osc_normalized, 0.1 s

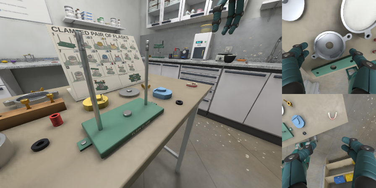R 378 -516 251, 1 0 -100, -8 -100 0, 67, tips 0 -43 145, 12 41 147, -12 41 147. L 329 228 47, 1 1 -100, -27 -96 -1, 109, tips 0 64 146, 12 -63 147, -12 -63 147. Base. Head -32 24. Camera 184 -48 174, 78 -48 -41, -52 -85 0

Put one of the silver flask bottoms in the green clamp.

[0.000, 0.000, 0.000, 0.000, 0.000, 0.000, -0.08, 0.000, 0.000, 0.000, 0.000, 0.000, 0.000, 0.000, 0.000, 0.000, 0.000, -0.004, -0.042, 0.000, 0.000, -0.007, -0.73, 0.000, 0.000, 0.000, 0.000, 0.000, 0.000, 0.000, 0.000, 0.000, 0.000, 0.000, 0.000, 0.000, 0.000]
